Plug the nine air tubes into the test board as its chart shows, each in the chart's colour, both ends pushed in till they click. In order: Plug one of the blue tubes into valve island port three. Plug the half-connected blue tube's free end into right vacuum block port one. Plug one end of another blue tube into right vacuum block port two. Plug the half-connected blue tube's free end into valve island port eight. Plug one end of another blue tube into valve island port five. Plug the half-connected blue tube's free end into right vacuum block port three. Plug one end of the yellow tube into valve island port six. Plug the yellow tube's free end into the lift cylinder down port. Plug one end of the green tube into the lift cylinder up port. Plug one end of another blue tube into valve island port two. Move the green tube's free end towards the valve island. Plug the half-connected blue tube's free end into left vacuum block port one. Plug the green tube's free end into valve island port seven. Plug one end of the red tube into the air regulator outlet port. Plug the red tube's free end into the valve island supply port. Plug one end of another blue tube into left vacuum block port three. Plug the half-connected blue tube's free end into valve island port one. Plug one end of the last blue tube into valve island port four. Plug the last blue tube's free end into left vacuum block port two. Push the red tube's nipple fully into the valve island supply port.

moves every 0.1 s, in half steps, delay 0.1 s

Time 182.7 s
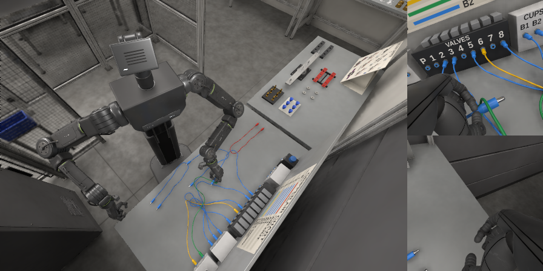C563 R407757273546585525486534407010t514523590i515555592m506536563r492534555l482533550e335694335 L523772316482593469412499548000t515468590i516455591m506463555r492464548l481465544e549716405

L580464544507458523500t500496498i500504498
L588474547506458524500t500495498m500500499
L592484548507456526500t500496498i500503498
L592490548504456526500
L595494549504456526500
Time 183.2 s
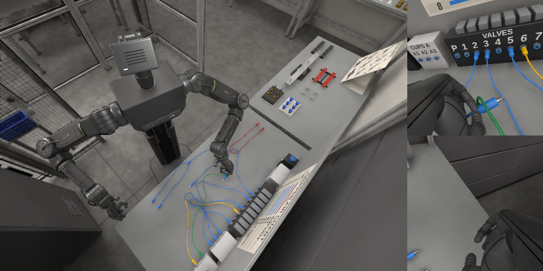C563 R407757273546585525486534407010t514523590i515555592m506536563r492534555l482533550e335694335 L539766324476592468404482521000t515467590i516455591m506463554r492464548l481465544e556708413

L595498549502458526500m500500501e522454542
L595500549500458524500e521454538
L595504549499456525500
L595506549497456524500
L595508546496456525500
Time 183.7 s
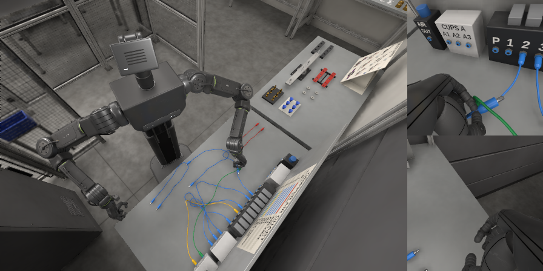C563 R407757273546585525486534407010t514523590i515555592m506536563r492534555l482533550e335694335 L558765333470587461407464492000t515467590i516454591m506463555r492464548l481465544e560699421

L595510546495456524500i501504498
L595512546492456524500t501495498i501505498m500500499
L596514543490456522500r500500499
L596518543490456522500t501494497i501506497m500499498l501500499
L594522539488456522500t501492496i501507496
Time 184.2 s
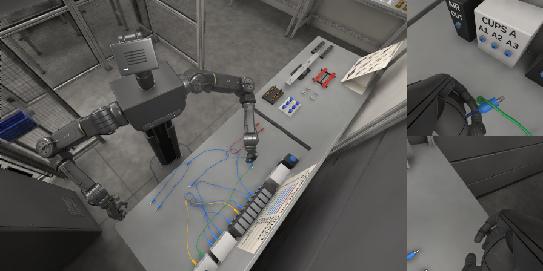C563 R407757273546585525486534407010t514523590i515555592m506536563r492534555l482533550e335694335 L578768342469580448422448467000t515467590i516455591m506463554r492464548l481465544e561694427

L595526533488458522500i501508495l500500499
L592530527486458521500
L583532514488462516500r500499499
L574534501489468512500
L560530486493478507500
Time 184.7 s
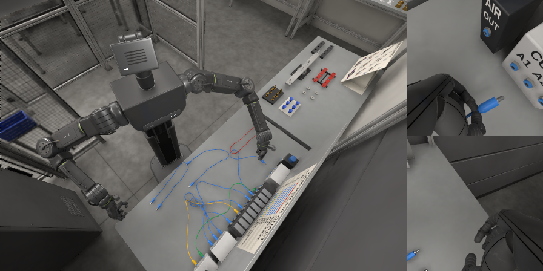C563 R407757274546585524486534407010t514523590i515555592m506536563r492534555l482533550e335694335 L597773347475570433443433452000t515467590i516455591m506462553r492464547l481465543e561696425

L548524478496488504500
L528514483
L512506489
Lt501493496i501507496
L500500500t501496498i501504498
